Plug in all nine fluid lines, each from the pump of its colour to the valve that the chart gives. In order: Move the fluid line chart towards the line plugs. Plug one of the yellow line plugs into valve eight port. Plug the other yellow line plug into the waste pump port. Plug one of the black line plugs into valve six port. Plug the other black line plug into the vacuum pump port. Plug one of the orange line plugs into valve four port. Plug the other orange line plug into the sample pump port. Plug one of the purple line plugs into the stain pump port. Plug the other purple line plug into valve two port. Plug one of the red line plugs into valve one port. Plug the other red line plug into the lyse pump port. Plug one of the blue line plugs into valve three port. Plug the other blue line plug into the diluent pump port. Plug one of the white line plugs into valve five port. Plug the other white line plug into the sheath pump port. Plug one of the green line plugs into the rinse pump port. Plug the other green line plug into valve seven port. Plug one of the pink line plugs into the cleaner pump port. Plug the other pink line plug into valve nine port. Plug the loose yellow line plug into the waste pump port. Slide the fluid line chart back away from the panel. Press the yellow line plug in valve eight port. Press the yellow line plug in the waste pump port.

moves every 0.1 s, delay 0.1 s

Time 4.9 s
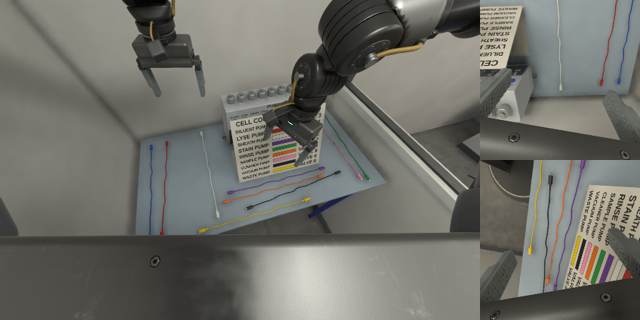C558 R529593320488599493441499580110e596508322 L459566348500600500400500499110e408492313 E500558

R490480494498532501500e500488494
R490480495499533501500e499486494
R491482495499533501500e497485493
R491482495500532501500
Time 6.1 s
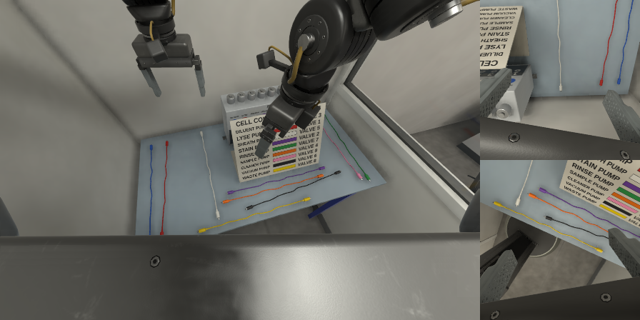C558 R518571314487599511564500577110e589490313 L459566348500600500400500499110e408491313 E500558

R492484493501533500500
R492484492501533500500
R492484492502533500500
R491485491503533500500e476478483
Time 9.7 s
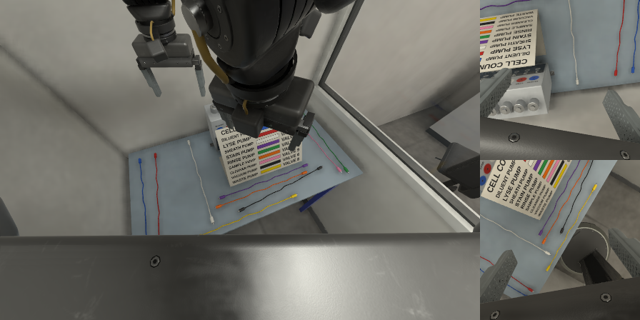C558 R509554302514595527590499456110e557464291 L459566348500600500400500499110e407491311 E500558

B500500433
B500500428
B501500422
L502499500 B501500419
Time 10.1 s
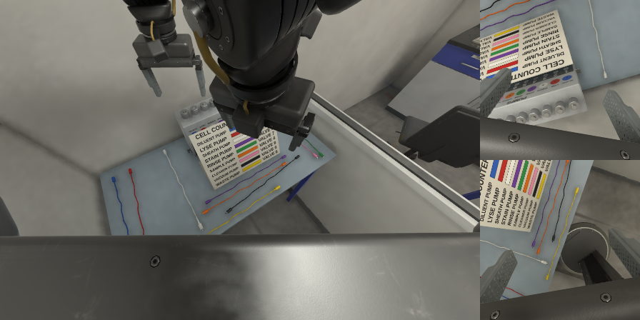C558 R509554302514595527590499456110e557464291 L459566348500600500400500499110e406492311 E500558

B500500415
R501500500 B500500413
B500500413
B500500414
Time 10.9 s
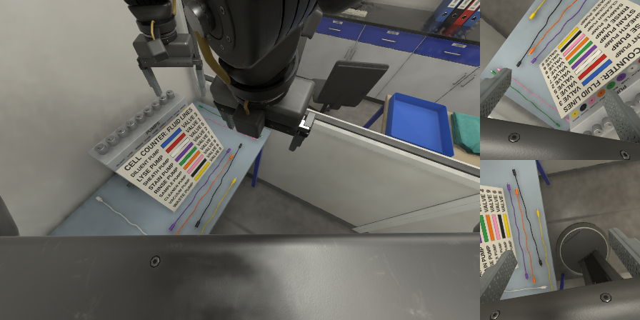C558 R509554302514595527590499456110e556465292 L459566348500600500400500499110e406491311 E500558

B500500428
B501500433
B500500439
B500500446
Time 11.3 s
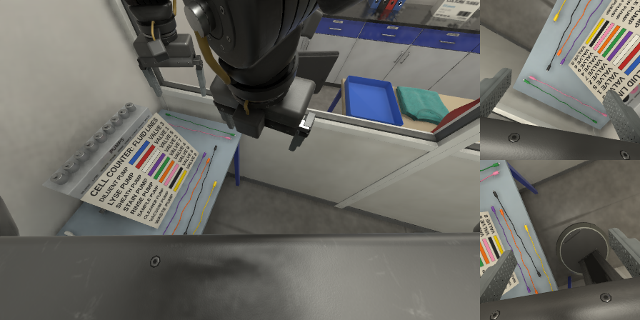C558 R509554302514595527590499456110e556465291 L459566348500600500400500499110e406492311 E500558

L498500499 B500500454
B500500462
B500500470
R498500499 B500500480
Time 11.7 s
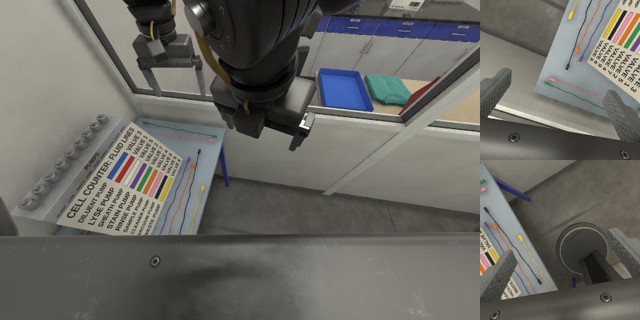C558 R509554302514595527590499456110e557465290 L459566348500600500400500499110e407492312 E500558

B500500490
L498500500 B502500498
B509500506
B520500515
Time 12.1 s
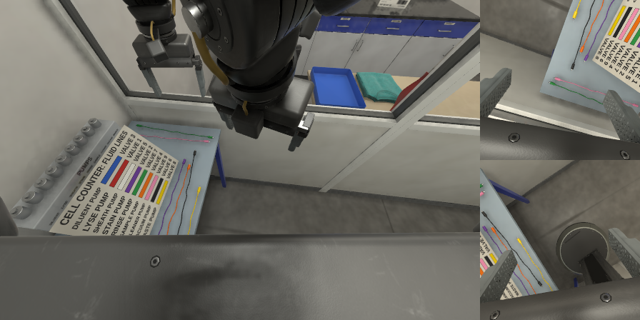C558 R509554302514595527590499456110e558465290 L459566348500600500400500499110e408492314 E500558

L499501503 B531501523
R499501507 B540501530
L498503507 B548502535
B557502541
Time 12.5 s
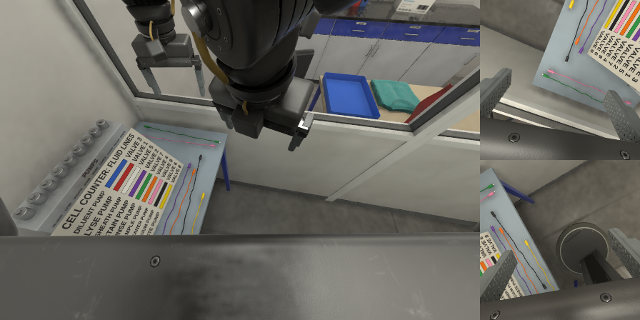C558 R509554302514595527590499456110e558465287 L459566348500600500400500499110e409492312 E500558

B563503546
B566503548
L498500500 B569503550
B572503551
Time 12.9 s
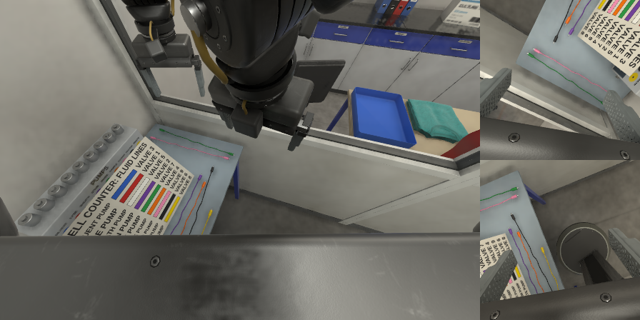C558 R509554302514595527590499456110e559465285 L459566348500600500400500499110e409492311 E500558

B571503552
B569503551
B565503547
B560503543
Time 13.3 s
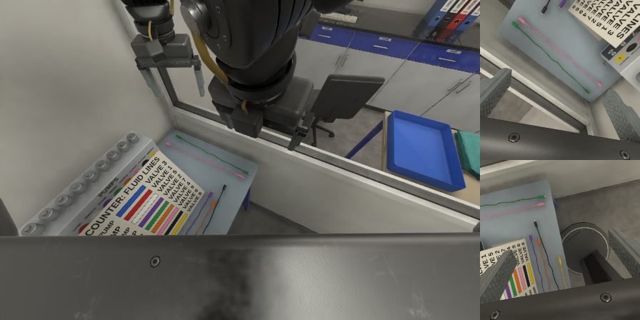C558 R509554302514595527590499456110e559464285 L458566348500600500400500499110e409491310 E500558

B553502538
B544502531
L502498496 B536501526
B526501518
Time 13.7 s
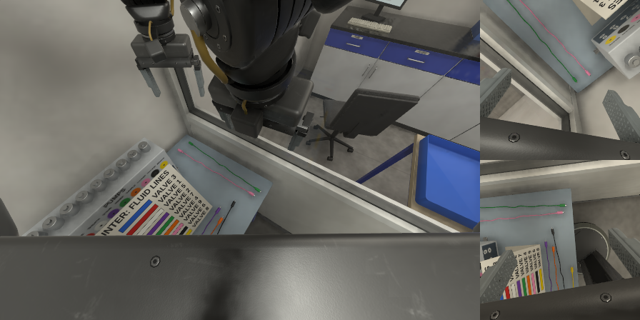C558 R509554302514595527590499456110e559464286 L458566348500600500400500499110e409492311 E500558

L502498497 B515501510
B504501506
B495501511
B486500525
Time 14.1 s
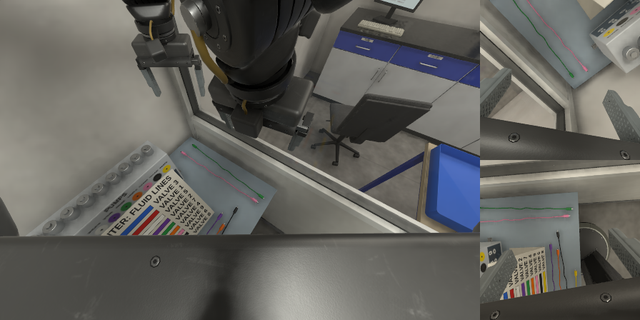C558 R509554302514595527590499456110e558464289 L459566348500600499400500499110e408491312 E500558

L499499496 B478500542
B471499556
L496499496 B465498567
L497499497 B460498576
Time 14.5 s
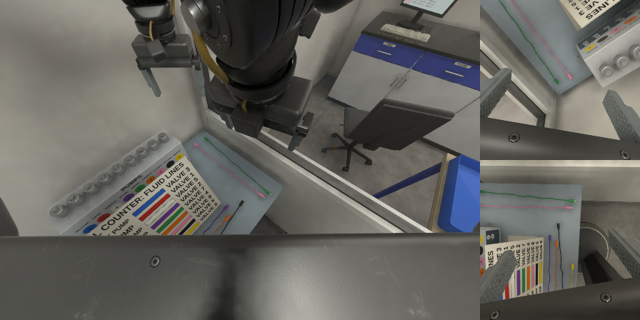C558 R509554302514595527590499456110e559464289 L459566348500600500400500499110e410492317 E500558

R499499497 B457497579
L501498497 B457497582
B456497582
R502500500500499500500 B459497577
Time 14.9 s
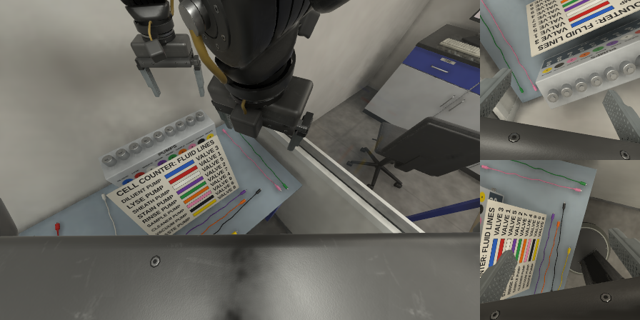C558 R509554302514595527590499456110e560465290 L458566348500600500400500499110e411492318 E500558

B462497570
B468498559
L502501502 B474498546
R503501502 B482499533
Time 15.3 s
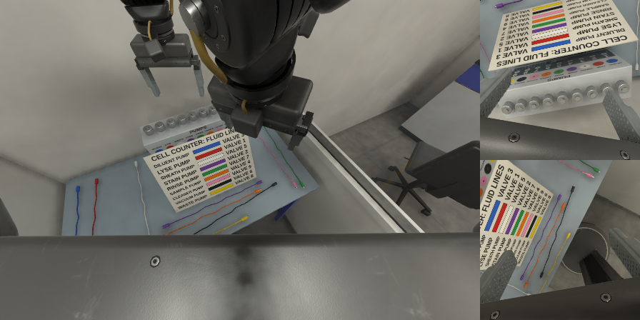C558 R509554302514595527590499457110e560465291 L458566348500600500400500499110e410492317 E500558

L504501503 B491499517
R503501503500501501500 L504501504
hold
hold
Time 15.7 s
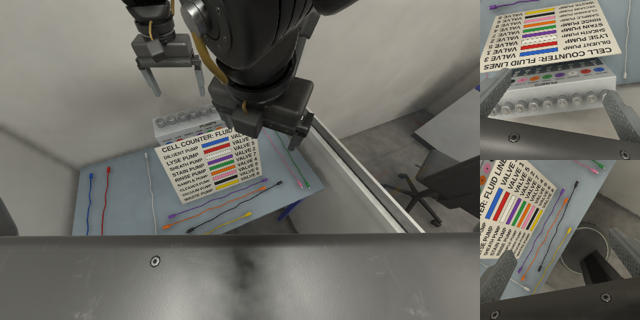C558 R509554302514595528590500456110e558465290 L459566348500600500400500499110e408492314 E500558

hold
hold
B500500500
E500493
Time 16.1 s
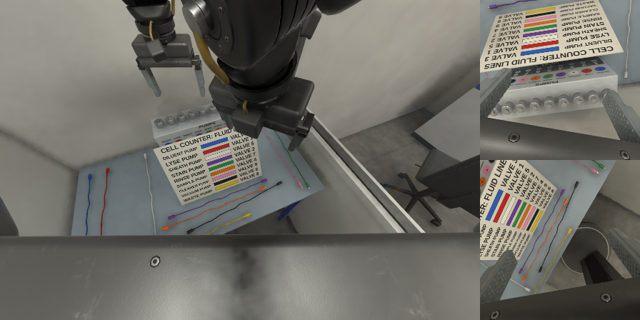C558 R509554302514595527590500456110e558465290 L459566348500600500400500499110e408492313 E500558

E500475
E500448
E500417
E500388
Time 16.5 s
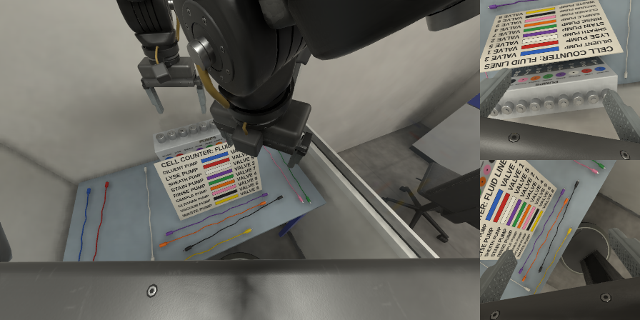C551 R509556300514595527590500456110e558466287 L459568346500600500400500499110e408493311 E500551

E508371
E561405
E613445
E629503
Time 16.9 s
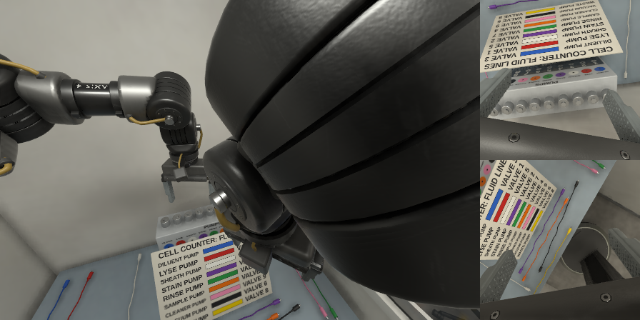C525 R515565292516595526585500447110e563476276 L471577344500600500400500509110e417503314 E505525

E593564
E548605
E517620
E505607
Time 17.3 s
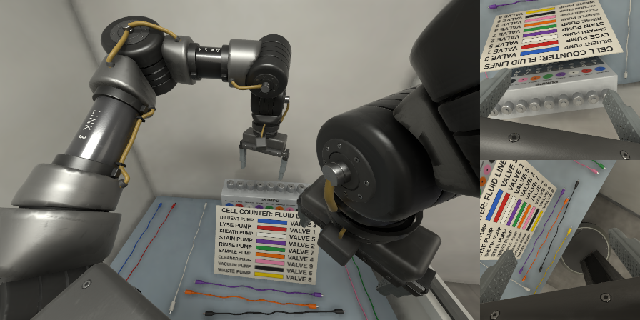C538 R539560284525595518559500419110e577471250 L516572348500600500411500546110e455498341 E528538

E501580
E500548
hold
hold
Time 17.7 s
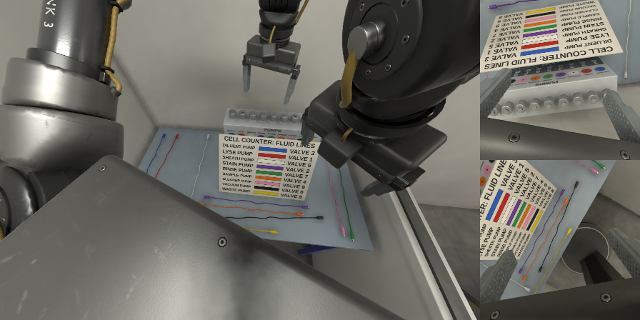C557 R539554289525595518558500419110e577465255 L517566353500600500412500547110e456492347 E528557

hold
hold
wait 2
L504508505500506500500e504500499
L508517512499514500500e510499498
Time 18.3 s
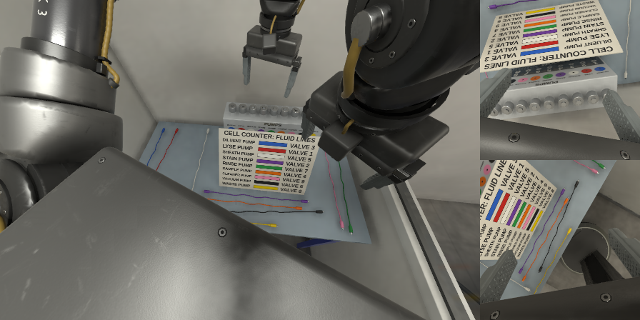C558 R539554289525595518558500419110e577465255 L517566354500600500412500547110e456492347 E528558

L512528519498523501500e518503499
L515535522498528501500e524512503
L517543521496532499500e523523509
L517547517492532496460e519530513
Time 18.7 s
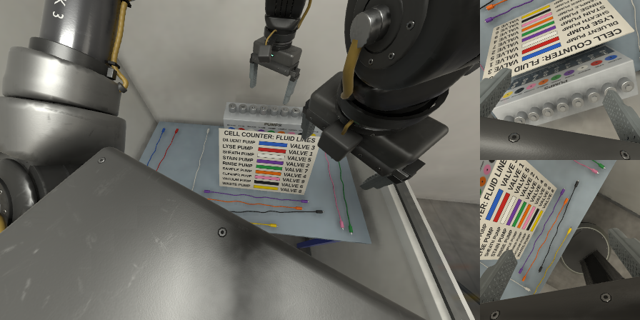C558 R539554289525595518558500419110e577465255 L522576360499600498427501569110e463493347 E528558

L514548513489531495460
L511548509486530494460
L508547505484529493460
L506544503483527493460
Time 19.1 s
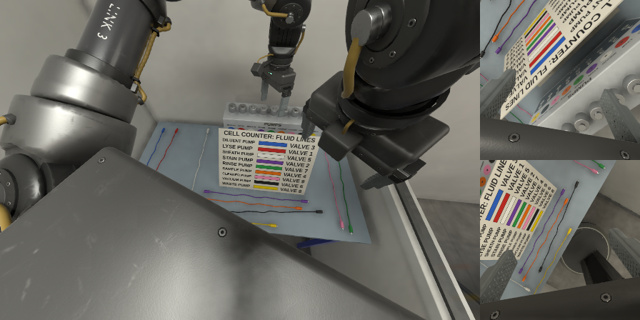C558 R539554289525595518558500419110e577464255 L527594365501599483463516592093e471506352 E528558

L504541500482525495465
L503537498483522496500
L502526497487516497500
L500516498492510498500
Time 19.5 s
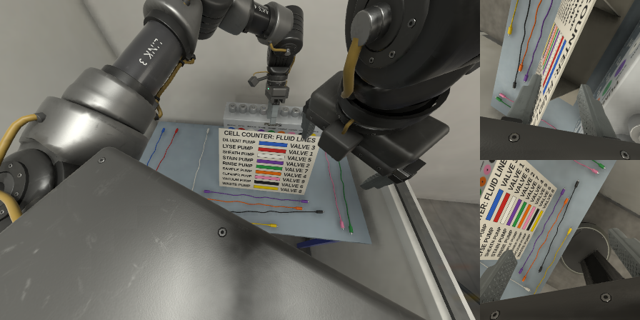C558 R539554289525595518558500419110e577464255 L529611366498592460497540592044e483521353 E528558

L499509499495506499500
L499508498495505499500
L499505499
hold
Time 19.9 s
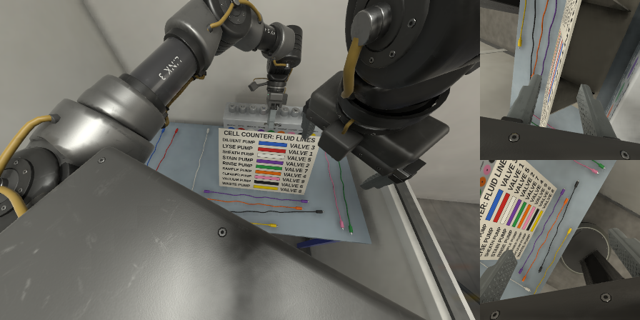C558 R539554289525595518558500419110e577465255 L529616365495587451509549587044e489527352 E528558

hold
hold
hold
hold
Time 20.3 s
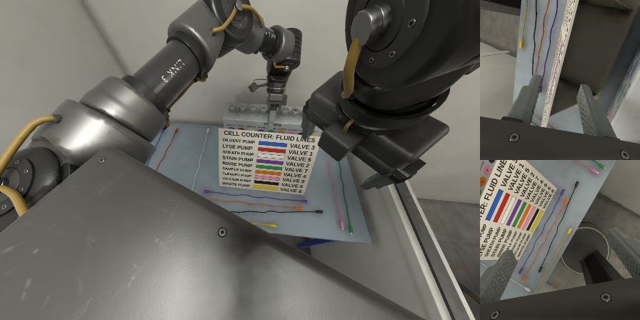C558 R539554289525595518558500419110e577465255 L529617365495587450510550586044e489528351 E528558

L499509495500500500496
L498518489500500500490
L498525485
L498524486500500500496e492517508
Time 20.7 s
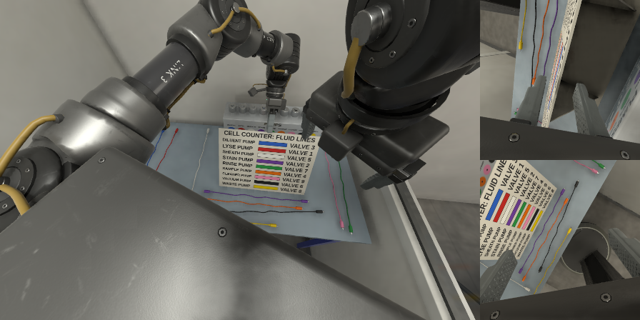C558 R539554289525595518558500419110e577465255 L529621362495587450510550586034e488530353 E528558

L497523487e493518507
L497521488
L498516491
L499512493
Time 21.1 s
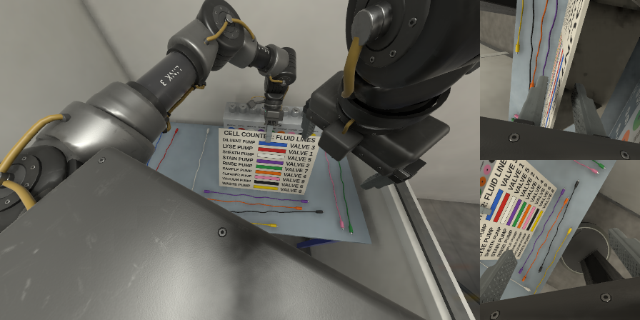C558 R539554289525595518558500419110e577464255 L528630357494587450509550586030e486536355 E528558

hold
L500502498
hold
L500500499500500500470
L500500500
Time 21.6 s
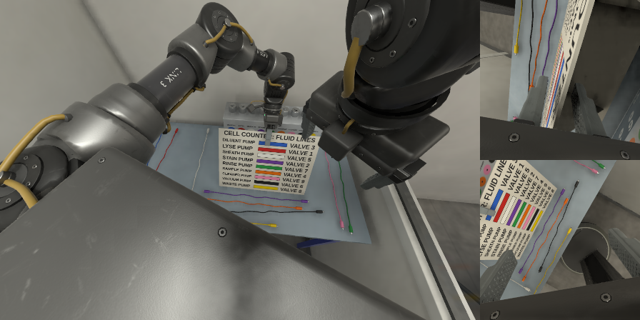C558 R539554289525595518558500419110e577465255 L528632356494587450510550586030e485538355 E528558

hold
hold
hold
hold
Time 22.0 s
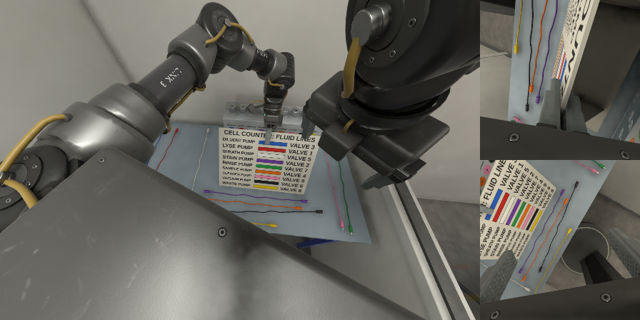C558 R539554289525595518558500419110e577465255 L528632356495587450510550586003e485538355 E528558

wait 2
L500498500
L500496500
L500491500
L500487499
L500482499
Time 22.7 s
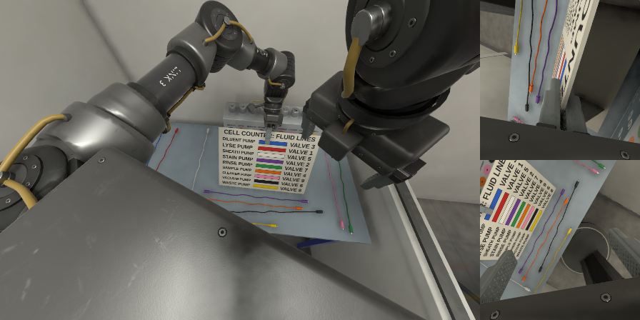C558 R539554289525595518558500419110e577464255 L528631356494587451510550586003e485537355 E528558

L500480499
L500482500
L500487500
L500493500
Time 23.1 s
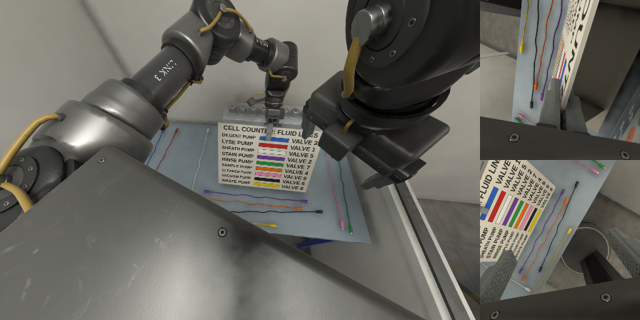C558 R539554289525595518558500419110e577464255 L528624356494587451510550586003e484532355 E528558

hold
hold
L495499499
L491499498
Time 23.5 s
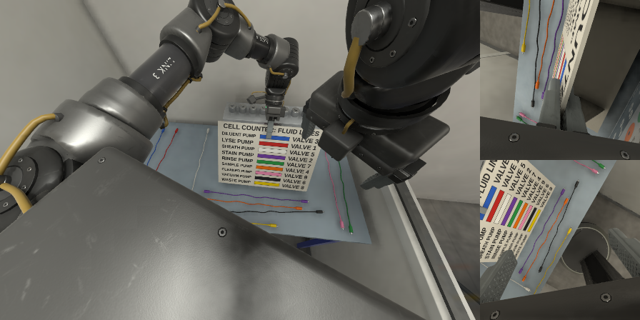C558 R539554289525595518558500419110e577464255 L528623356494587451510550586003e483531355 E528558

L484499498
L479499498499501500500
L472499498499502500500
L465499497499503500500e467499511
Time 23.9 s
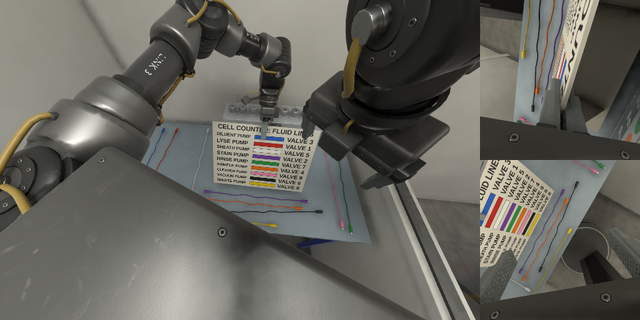C558 R539554289525595518558500419110e577464255 L521623356494587451510550586003e477530357 E528558

L459499497499504500500
L455499498499506500500
L451499499499507500500e463497507
L450499499499509500500e463498506
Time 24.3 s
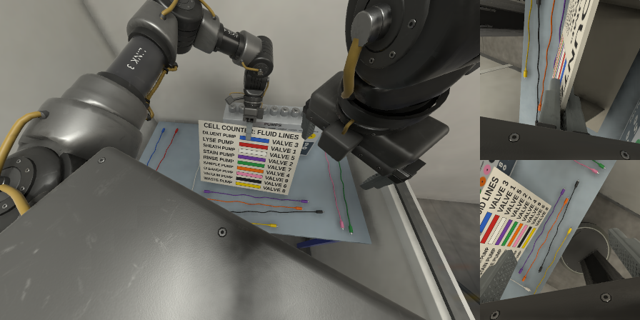C558 R539554289525595518558500419110e577465255 L505623355491587451516550585003e464529361 E528558

L452499500499510500500
L456498501499510500500
L457498503500511501500
L459499503499513501500
